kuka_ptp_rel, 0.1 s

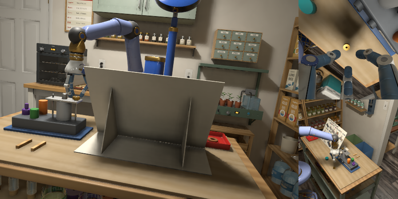R joints -8 14 -17 97 4 70 40, 484 -55 130, 0 -1 -100, 63 -78 1, 37, tips 0 -26 146, 23 13 146, -23 13 147. Torso joints 500. Base. Camera 1144 658 313, -87 -45 -18, -47 88 11

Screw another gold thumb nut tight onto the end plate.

PTP_REL {A1 1.57, A2 0.41, A3 1.24, A4 2.50, A5 -0.04, A6 -3.11, A7 -10.60}
GRIP(36.7)
